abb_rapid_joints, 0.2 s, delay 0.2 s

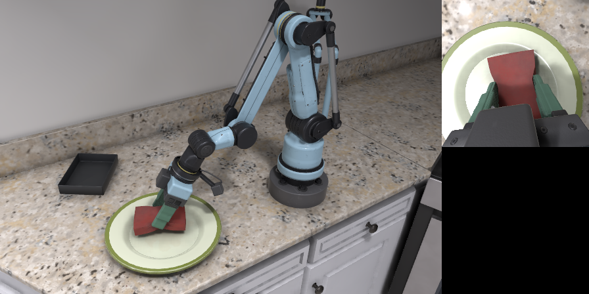R joints -41 16 152 -11 63 24, 314 226 42, 45 17 -88, 34 -94 0, 59. Camera 16 906 682, 18 -83 -53, -97 -22 1
MoveAbsJ [-41.2,16.3,151.5,-11.2,63.4,24.0], vmax, fine, tool0;
g_MoveTo 59.0;

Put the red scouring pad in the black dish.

MoveAbsJ [-45.4,4.2,135.1,-15.2,61.0,29.5], vmax, fine, tool0;
g_MoveTo 58.0;
